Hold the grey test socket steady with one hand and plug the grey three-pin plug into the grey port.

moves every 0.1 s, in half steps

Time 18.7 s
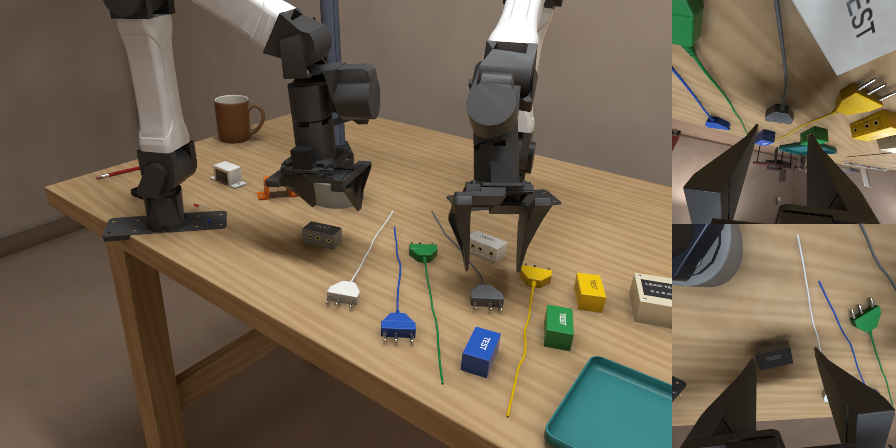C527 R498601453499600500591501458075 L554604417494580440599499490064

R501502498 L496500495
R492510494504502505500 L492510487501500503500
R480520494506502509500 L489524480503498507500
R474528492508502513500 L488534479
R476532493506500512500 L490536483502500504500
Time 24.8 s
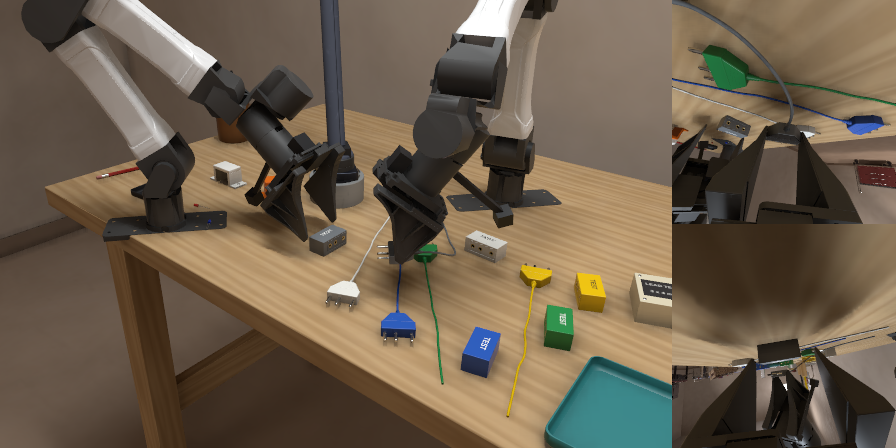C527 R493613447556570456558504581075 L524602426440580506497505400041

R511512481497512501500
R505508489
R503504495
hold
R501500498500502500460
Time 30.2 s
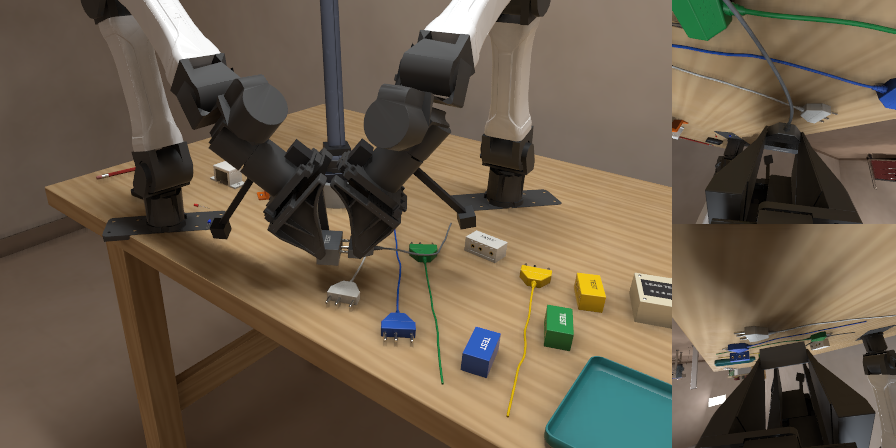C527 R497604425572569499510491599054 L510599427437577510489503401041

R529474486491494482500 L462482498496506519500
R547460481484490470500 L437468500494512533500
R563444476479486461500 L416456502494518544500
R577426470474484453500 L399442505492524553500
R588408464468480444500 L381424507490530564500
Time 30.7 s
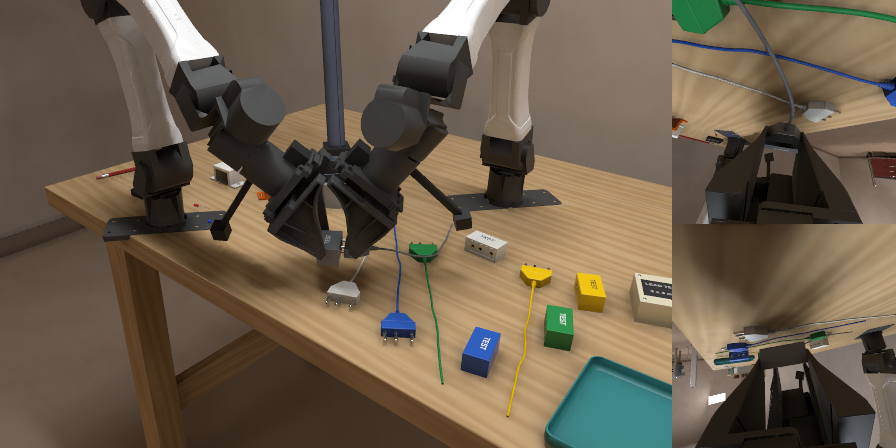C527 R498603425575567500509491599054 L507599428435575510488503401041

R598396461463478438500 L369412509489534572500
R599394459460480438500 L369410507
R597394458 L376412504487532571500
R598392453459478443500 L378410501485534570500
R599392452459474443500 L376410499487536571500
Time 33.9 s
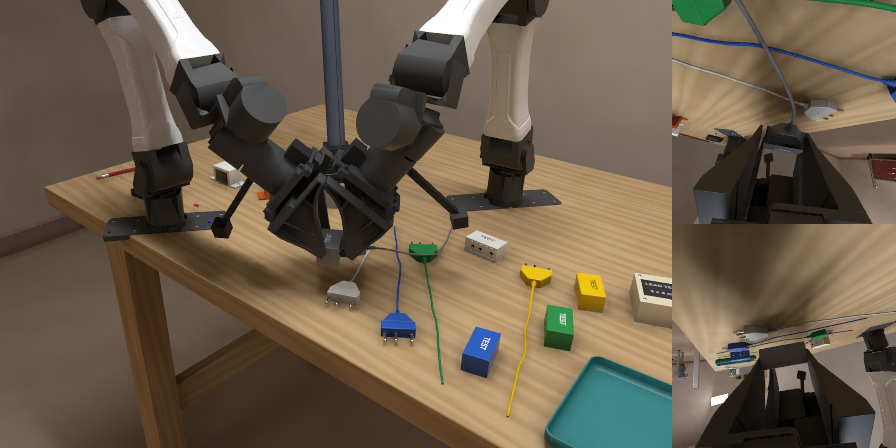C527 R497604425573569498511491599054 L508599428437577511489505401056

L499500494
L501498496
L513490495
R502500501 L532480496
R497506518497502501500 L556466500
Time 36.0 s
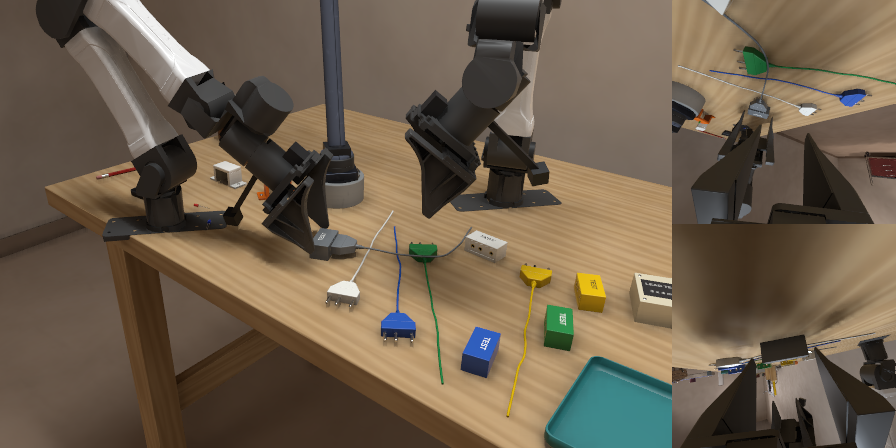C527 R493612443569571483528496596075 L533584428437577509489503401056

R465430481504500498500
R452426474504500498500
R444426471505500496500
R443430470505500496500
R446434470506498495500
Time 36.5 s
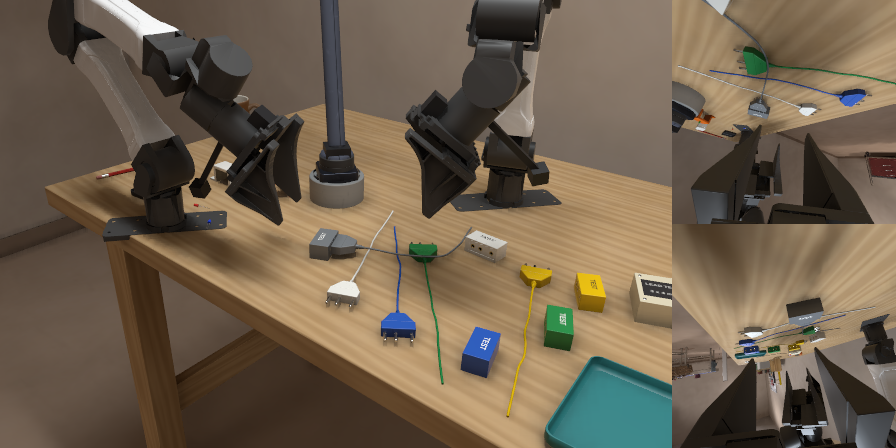C527 R483596436570570484529493596075 L533584428437577509489503401056

R455444474
R465458481503498495500
R481476489
hold
R498496499
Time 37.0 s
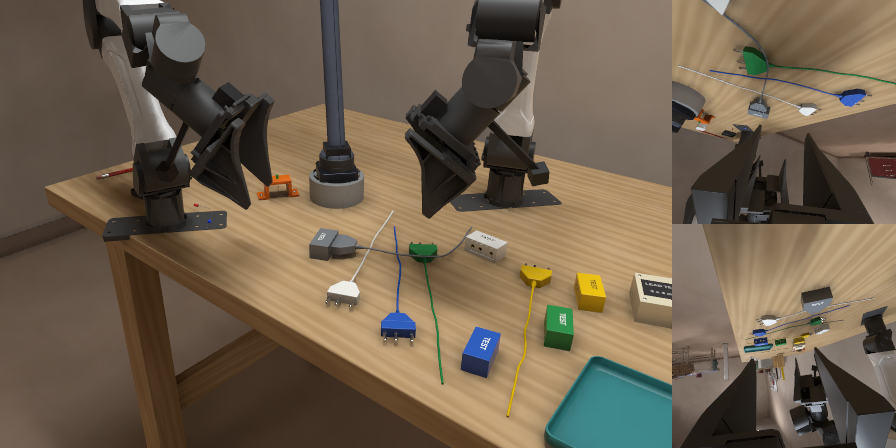C527 R476587432571569486528490595075 L533584428437577509489503401056

hold
hold
hold
hold
hold
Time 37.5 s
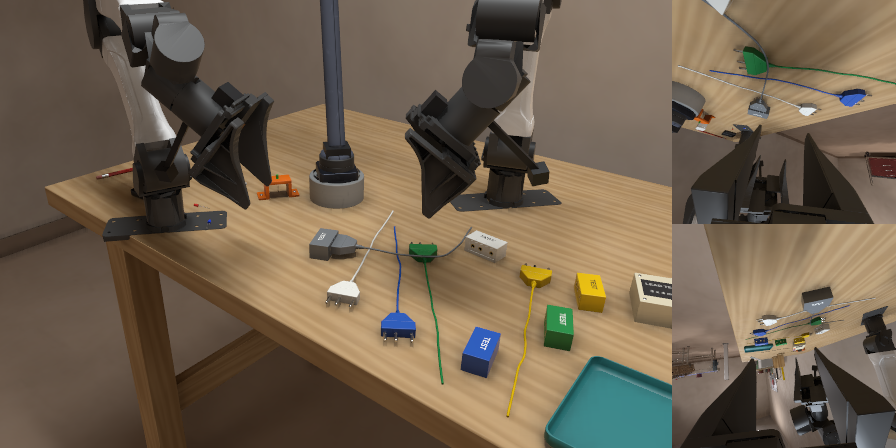C527 R475587432571569486528490595075 L533584428437577509489503401056

hold
hold
hold
hold
hold
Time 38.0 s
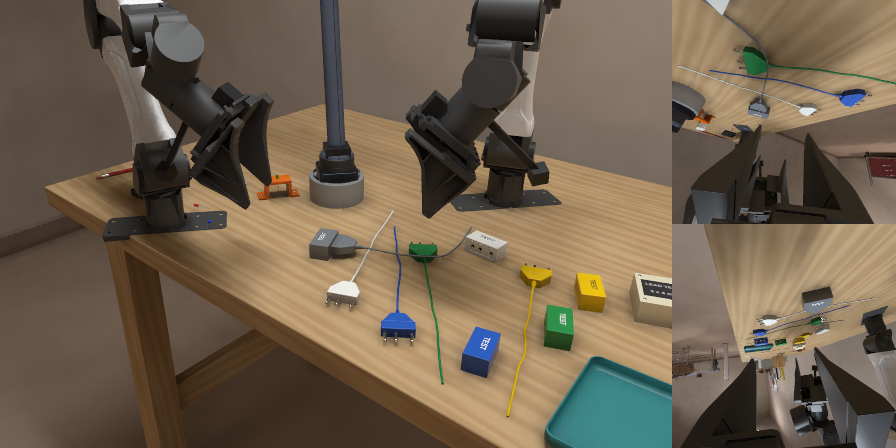C527 R475587432571569486528490595075 L533584428437577509489503401056

done
